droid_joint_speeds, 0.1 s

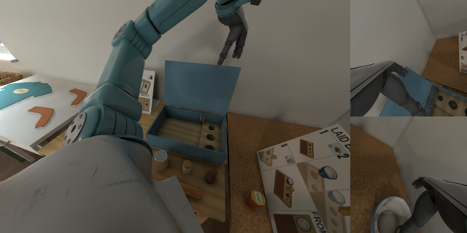R joints 90 32 -98 54 -110 35 -147, 727 -275 89, 9 4 -99, 99 4 10, 96, tips 15 -30 112, 21 123 113, 4 124 114. L joints 136 65 -89 100 83 -96 46, 500 380 441, 0 0 -100, -97 -26 0, 96, tips 15 12 123, 21 -106 124, 4 -106 125. Torso joints 258. Base. Head 63 42. Camera 127 75 559, 34 66 -67, 89 -46 0

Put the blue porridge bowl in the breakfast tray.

[0.04, 0.07, -0.03, 0.15, 0.04, 0.15, -0.03, 0.00, 0.000, 0.000, 0.000, 0.000, 0.000, 0.000, 0.000, 0.000, 0.000, 0.00, 0.00, 0.00, 0.00, 0.00, 0.00, 0.00, 0.00, 0.000, 0.000, 0.000, 0.000, 0.000, 0.000, 0.000, 0.000, 0.000, 0.000, 0.000, 0.000, 0.00, 0.00, 0.00]
